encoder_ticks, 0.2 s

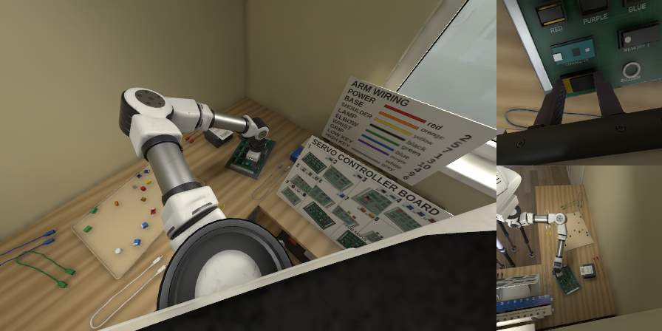R joints -24 104 121 107 84 57 -127, 679 -174 43, 0 0 -100, 77 -64 1, 37. Torso joints 688. Base. Head -15 55. Camera 240 -19 688, 55 -15 -82, -26 -97 0
1776,3235,3422,3264,3002,2692,600,37,688,0,0,2048,1877,2673

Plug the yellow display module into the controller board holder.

1776,3237,3421,3264,3000,2694,601,52,688,0,0,2048,1877,2672
